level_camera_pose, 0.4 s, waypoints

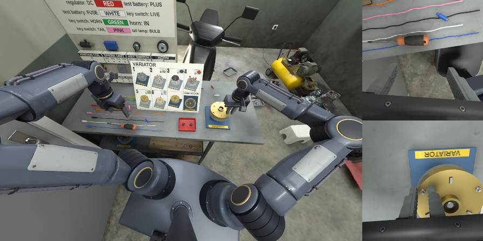R 280 568 402, 0 100 0, -100 0 3, 16. L -299 474 336, 0 100 0, 95 0 -32, 80. Base. Head 17 59. Camera 676, 0 85 52, 100 0 0
R570642351500600500400500503016 L425618334500600500595500468080 B500500500 E500500

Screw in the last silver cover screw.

R570642351500600500400500501000
